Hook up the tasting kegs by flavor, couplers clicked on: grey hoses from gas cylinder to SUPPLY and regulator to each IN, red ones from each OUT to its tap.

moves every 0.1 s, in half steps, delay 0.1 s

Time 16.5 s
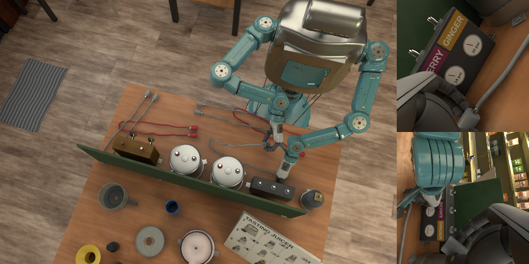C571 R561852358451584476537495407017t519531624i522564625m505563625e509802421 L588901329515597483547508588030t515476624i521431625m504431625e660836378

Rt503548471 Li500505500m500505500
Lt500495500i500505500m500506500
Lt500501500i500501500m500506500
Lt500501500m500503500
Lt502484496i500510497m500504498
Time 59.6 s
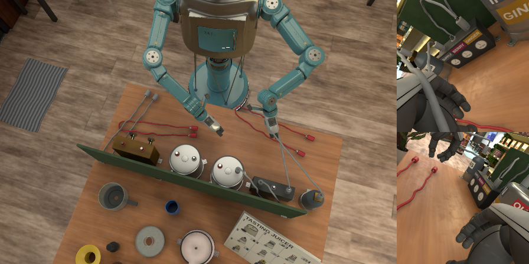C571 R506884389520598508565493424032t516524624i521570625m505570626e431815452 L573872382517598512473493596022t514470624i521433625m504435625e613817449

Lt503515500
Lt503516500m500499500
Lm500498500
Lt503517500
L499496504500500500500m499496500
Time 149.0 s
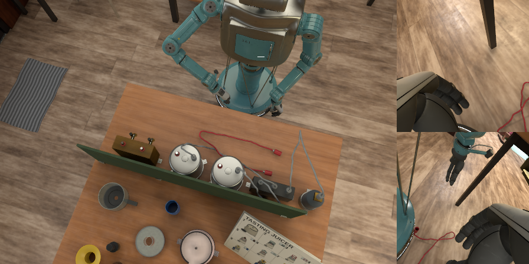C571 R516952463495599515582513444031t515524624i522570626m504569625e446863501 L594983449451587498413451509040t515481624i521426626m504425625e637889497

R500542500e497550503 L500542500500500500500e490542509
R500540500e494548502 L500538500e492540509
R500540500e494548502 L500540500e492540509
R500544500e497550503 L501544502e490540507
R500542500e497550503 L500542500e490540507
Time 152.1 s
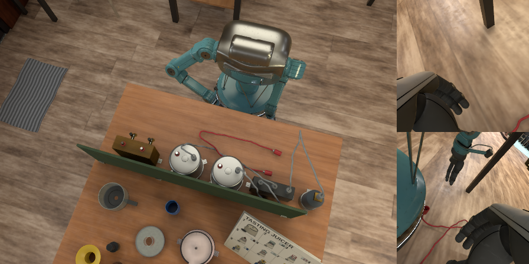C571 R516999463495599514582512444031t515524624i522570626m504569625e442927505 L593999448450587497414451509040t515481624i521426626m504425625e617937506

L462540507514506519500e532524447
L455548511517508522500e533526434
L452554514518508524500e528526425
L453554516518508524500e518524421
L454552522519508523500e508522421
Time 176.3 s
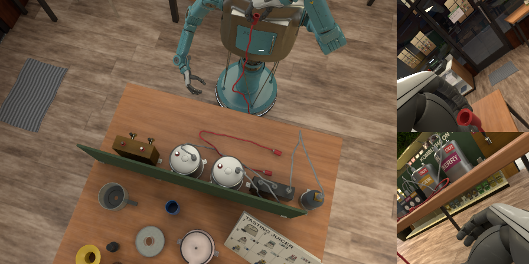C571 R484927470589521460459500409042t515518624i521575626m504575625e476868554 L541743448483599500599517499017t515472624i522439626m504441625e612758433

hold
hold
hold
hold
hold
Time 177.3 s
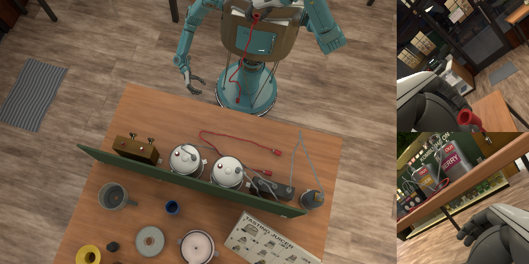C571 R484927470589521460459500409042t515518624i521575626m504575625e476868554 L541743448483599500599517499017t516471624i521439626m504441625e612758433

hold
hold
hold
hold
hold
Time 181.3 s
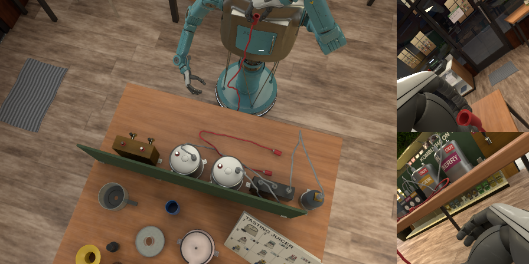C571 R484927470589521460459500409042t515518624i521575626m504575625e476868554 L541743448483599500599517499017t515472624i521439626m504441625e612758433

hold
hold
hold
hold
hold
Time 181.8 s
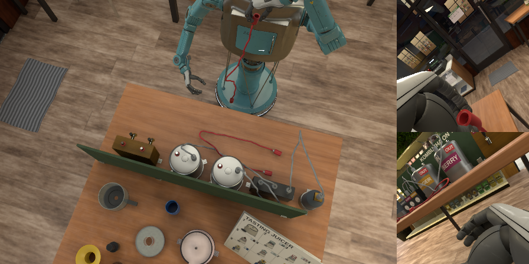C571 R484927470589521460459500409042t515518624i521575626m504575625e476868554 L541743448483599500599517499017t515472624i521439626m504441625e612758433

hold
hold
hold
hold
hold
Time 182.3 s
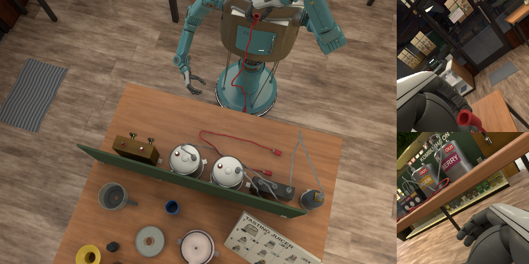C571 R484927470589521460459500409042t515518624i521575626m504575625e476868554 L541743448483599500599517499017t515472624i521439626m504441625e612758433

hold
hold
hold
hold
hold
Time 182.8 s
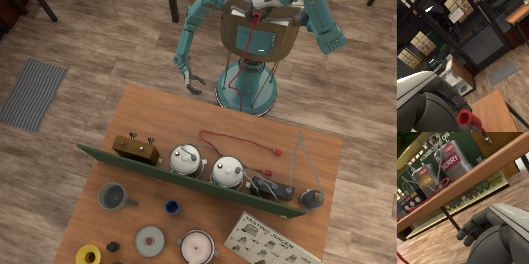C571 R484927470589521460459500409042t515518624i521575626m504575625e476868554 L541743448483599500599517499017t515472624i521439626m504441625e612758433

hold
hold
hold
hold
R513502502 L498488486501494502500
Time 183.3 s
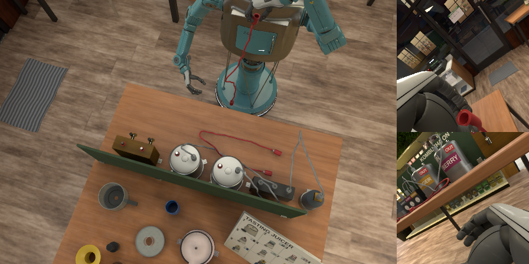C571 R484927470589521460459500409042t515518624i521575626m504575625e476868554 L541743448483599500599517499017t515472624i521439626m504441625e612758433

R526504505 L494476475501488504500
R533506507 L491470471500486506500
R533506505 L491470471500486506500e505478517
R533506507 L491470469500486506500e513474521
R533506505 L493470469498486507500
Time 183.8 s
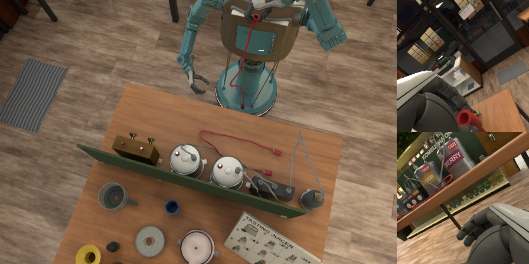C571 R491928472589521460459500409042t515518624i521575626m504575625e480869557 L539737442479598498597521510017t515472624i521439626m504441625e613753437

R533506505 L493470471498484507500
R529506506 L492474473500486506500
R518504505 L495484483499492504500
L498494492
hold
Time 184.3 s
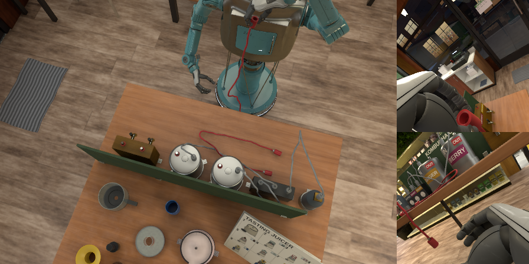C571 R498929473589521460459500409042t515518624i521575626m504575625e484869558 L537731435475597495595525519017t515472624i521439626m504441625e612750440

hold
hold
hold
hold
B500499500
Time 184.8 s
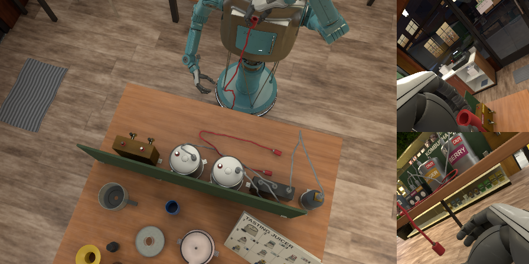C571 R498929473589521460459500409042t515518624i521575626m504575625e484869558 L537731435475597495595526519017t515472624i521439626m504441625e612750440

B502494500
B507483500
B511471500
B515460500
B518452500
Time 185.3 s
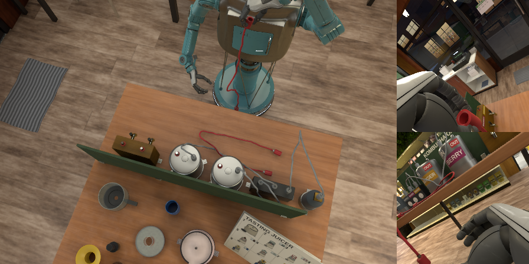C571 R489929472589521460459500409042t515518624i521575626m504575625e471869557 L528731434475597495595526519017t515472624i521439626m504441625e600750439

B521446501
B522443501
B522443500
B521445500
B519449500
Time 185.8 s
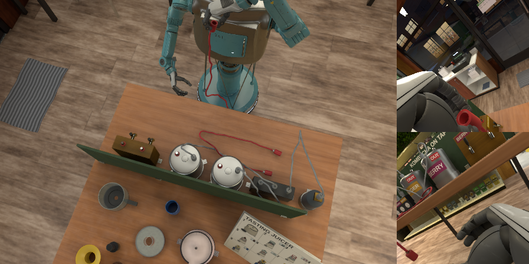C571 R456929470589521460459500409042t515518624i521575626m504575625e438869554 L495731432475597495595526519017t515472624i521439626m504441625e567750436

B516456500
B513466500
B509477501
R504498499 B505489501
hold
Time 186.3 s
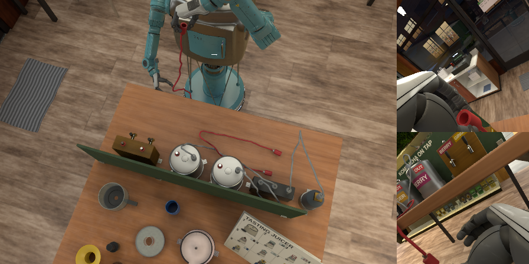C571 R435929468589521460459500409042t515518624i521575626m504575625e420869553 L474731430475597495595525520017t515472624i521439626m504441625e549750435

hold
hold
hold
hold
hold
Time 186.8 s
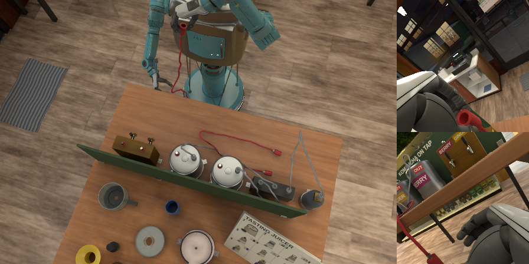C571 R435929468589521460459500409042t515518624i521575626m504575625e421869553 L475731430475597495595526520017t515472624i521439626m504441625e549750435

hold
hold
hold
hold
hold
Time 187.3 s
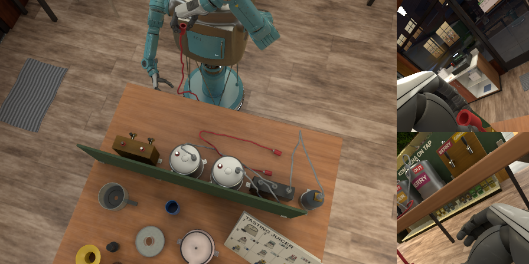C571 R435929468589521460459500409042t515518624i521575626m504575625e420869553 L475731430475597495595526520017t515472624i521439626m504441625e549750435

E500495
E500474
E500445
E500422
E500417
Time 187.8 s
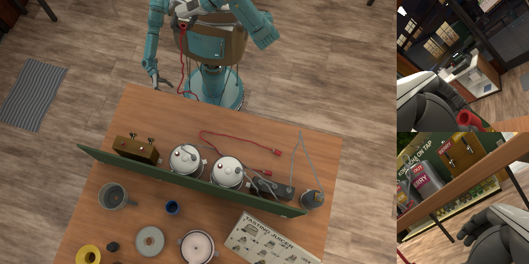C571 R435929468589521460459500409042t515518624i521575626m504575625e420869553 L475731430475597495595526520017t515472624i521439626m504441625e549750435

E500435
hold
hold
hold
hold
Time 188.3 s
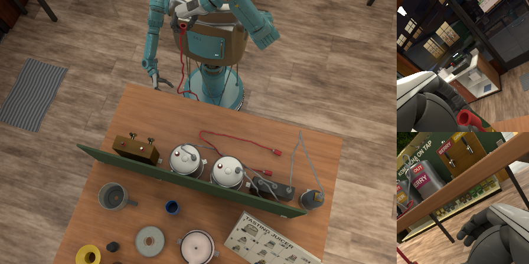C571 R435929468589521460459500409042t515518624i521575626m504575625e420869553 L475731430475597495595526520017t515472624i521439626m504441625e549750435

hold
hold
hold
hold
hold
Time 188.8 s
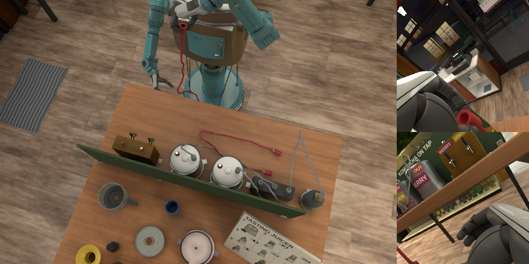C571 R435929468589521460459500409042t515518624i521575626m504575625e420869553 L475731430475597495595526520017t515472624i521439626m504441625e549750435

Lt501482495i499515494m501503499
hold
hold
hold
hold
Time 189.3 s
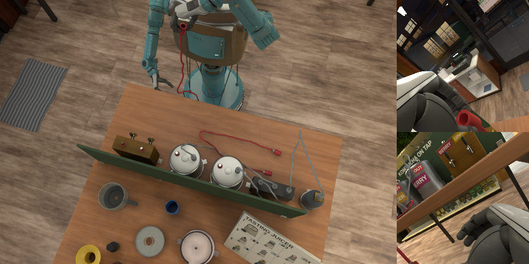C571 R435929468589521460459500409042t515518624i521575626m504575625e420869553 L475731430475597495595526520017t513472624i521440625m504440625e549750435

hold
hold
hold
hold
R503502497
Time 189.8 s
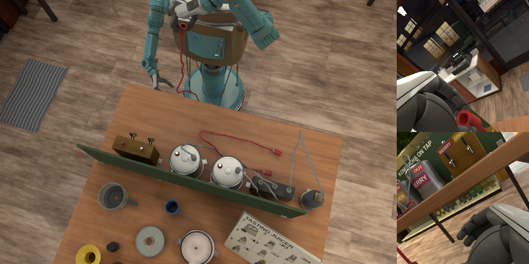C571 R435929468589521460459500409042t515518624i521575626m504575625e420869553 L475731430475597495595526520017t513472624i521440625m504440625e549750435

R519506488498500499500
R537512477497500497500 Lt504482495m500504498
R554520465495500497500
R567524459494500495500
R576524455494500495500
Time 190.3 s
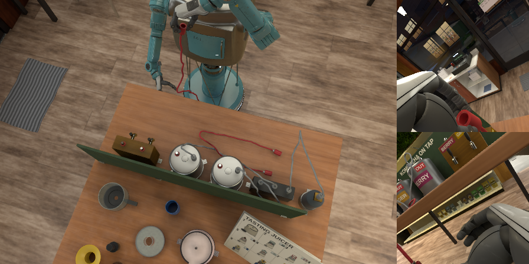C571 R444932462590518460459498409042t515518624i521575626m504575625e428874545 L475731430475597495595526520017t514472625i521440625m504441625e549750435

R576524455494500495500
R577522457494500495500
R576518459494500495500
R563514467495500497500
R547510476496500499500
